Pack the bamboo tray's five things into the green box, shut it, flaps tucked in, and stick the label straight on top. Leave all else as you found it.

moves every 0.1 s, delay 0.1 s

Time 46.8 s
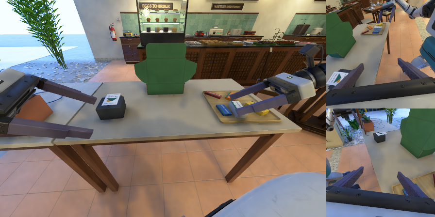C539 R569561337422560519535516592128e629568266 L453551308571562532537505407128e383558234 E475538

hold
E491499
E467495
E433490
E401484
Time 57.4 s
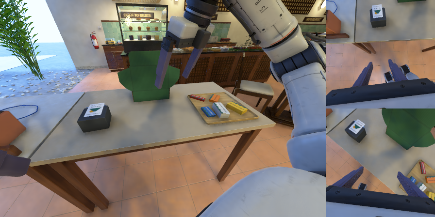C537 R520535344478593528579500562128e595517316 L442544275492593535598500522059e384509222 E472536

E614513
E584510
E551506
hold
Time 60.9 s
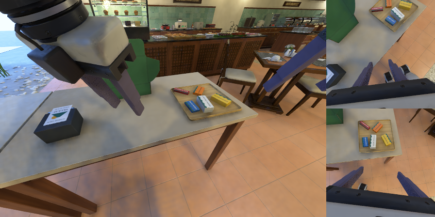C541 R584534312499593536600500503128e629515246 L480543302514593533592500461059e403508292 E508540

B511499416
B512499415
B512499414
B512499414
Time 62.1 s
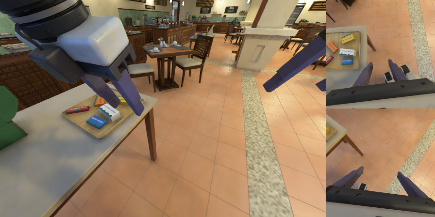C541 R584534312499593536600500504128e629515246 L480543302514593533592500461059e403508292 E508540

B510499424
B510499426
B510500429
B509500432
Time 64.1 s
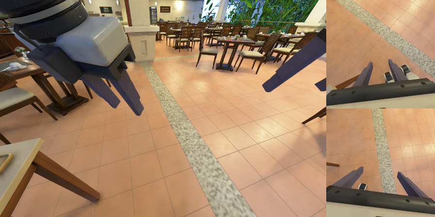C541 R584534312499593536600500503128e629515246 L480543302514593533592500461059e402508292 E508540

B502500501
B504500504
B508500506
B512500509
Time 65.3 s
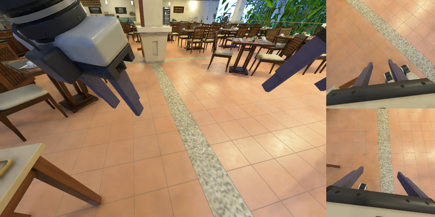C541 R584534312499593536600500503128e629515247 L480543302514593533592500461059e402508292 E508540

B541501533
B544501536
B547502538
R500500501 B550502540
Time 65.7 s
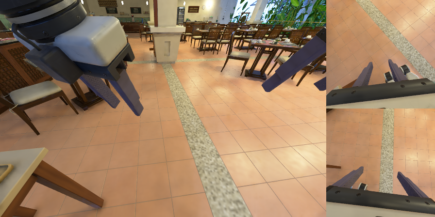C541 R583534312499593536600500504128e629515247 L480543302514593533592500461059e402508292 E508540

B552502542
B555502545
B557503547
B559503548
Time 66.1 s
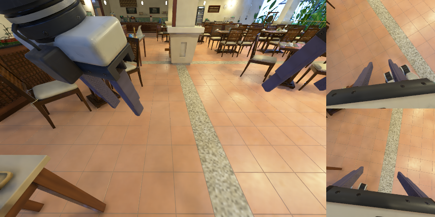C541 R583534313499593536600500504128e629515247 L480542302514593533592500461059e402508292 E508540

B561503549
B564503551
B566503553
B567503555
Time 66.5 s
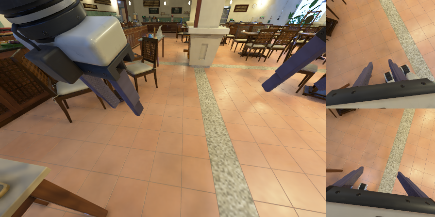C541 R583534312499593536600500504128e629515247 L480542302514593533592500461059e402508292 E508540

R499500500 L499500500 B568503556
B570504557
B571504558
B572504558
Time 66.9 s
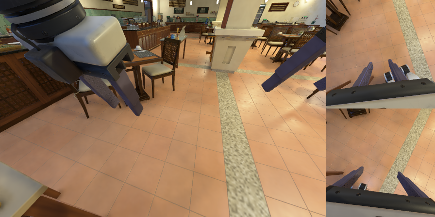C541 R583534313499593536600500504128e628515247 L480542302514593533592500461059e402508292 E508540

R500500500 B573504559
B575504560
B575504561
B575504561
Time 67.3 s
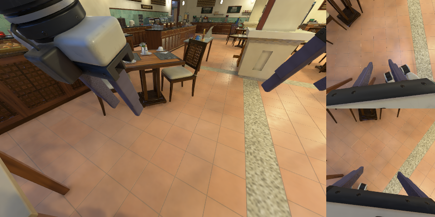C541 R583534313499593536600500504128e629515247 L480542302514593533592500461059e402508292 E508540

B575504561
B576504561
B576504561
B575504561
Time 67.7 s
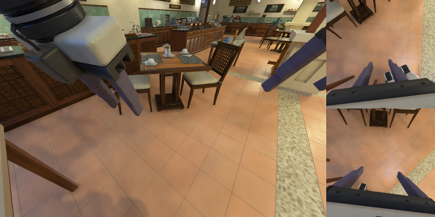C541 R583534313499593536600500504128e629515247 L480542302514593533592500461059e402508292 E508540

B575505561
B574505561
B574504560
B573503559
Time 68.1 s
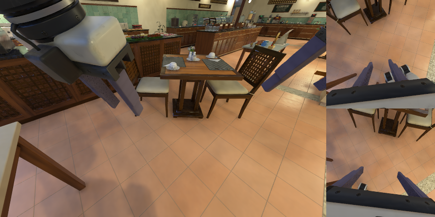C541 R583534313499593536600500504128e629515247 L480543302514593533592500461059e402508292 E508540

B572504558
B570504557
B569504556
B568503555
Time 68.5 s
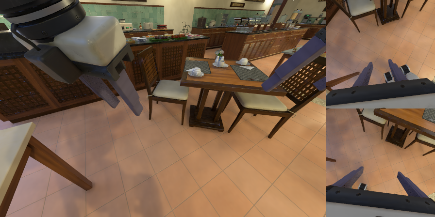C541 R583534313499593536600500504128e629515247 L480543302514593533592500461059e402508292 E508540

B567503554
B565503553
B562503551
B560503549
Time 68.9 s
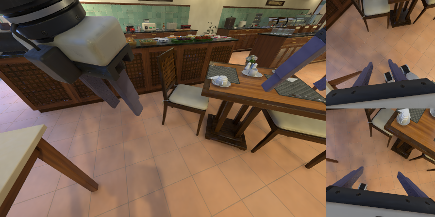C541 R583534313499593536600500504128e629515247 L480543302514593533592500461059e402508292 E508540

B558502547
B556502545
B554502544
B552502542
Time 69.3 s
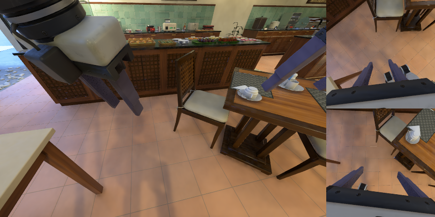C541 R583534313499593536600500504128e629515247 L480543302514593533592500461059e402508292 E508540

B549502539
B546502537
B543501535
B539501532
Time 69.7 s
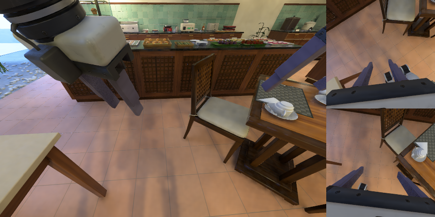C541 R583534313499593536600500504128e629515247 L480543302514593533592500461059e402508292 E508540

B536501530
B534501527
R500500499 L500500500 B531501525
B527500522
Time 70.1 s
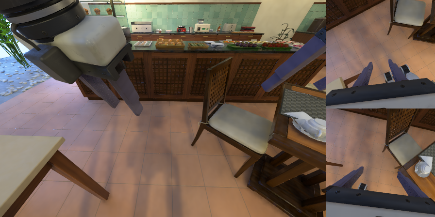C541 R583534313499593536600500504128e629515247 L480543302514593533592500461059e402508292 E508540

B524500519
B521500517
R501500500 L501500500 B517500514
B513500511
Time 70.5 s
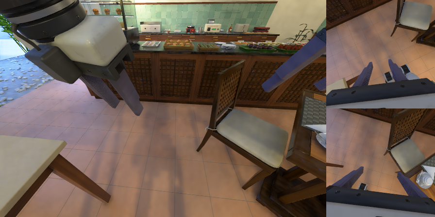C541 R583534312499593536600500504128e629515247 L480543302514593533592500461059e402508292 E508540

B510500508
B507500506
hold
hold
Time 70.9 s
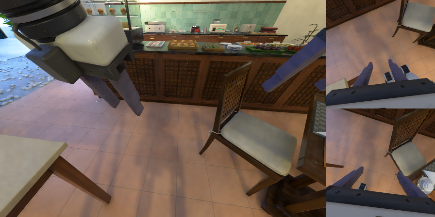C541 R584534312499593536600500504128e629515247 L480543302514593533592500461059e402508292 E508540

hold
hold
hold
hold
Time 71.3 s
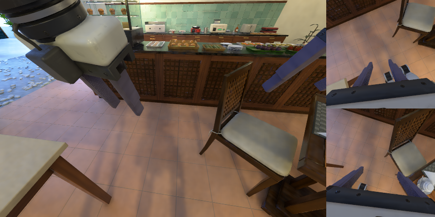C541 R584534312499593536600500504128e629515247 L480543302514593533592500461059e402508292 E508540

B503500502
B508500504
B513500507
B517500510
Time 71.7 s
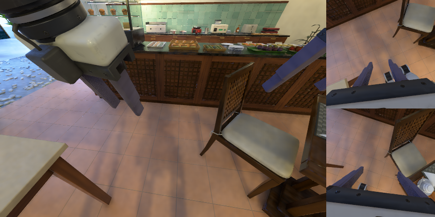C541 R584534312499593536600500504128e629515246 L480542302514593533592500461059e403508292 E508540

B521500513
B526500515
B531501517
B535501520
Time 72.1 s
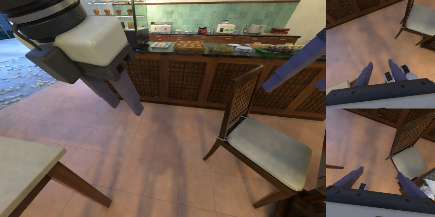C541 R584534312499593536600500504128e629515244 L480542302514593533592500461059e403508291 E508540

B539501523
B543501525
B546501527
R499500501 B550501529
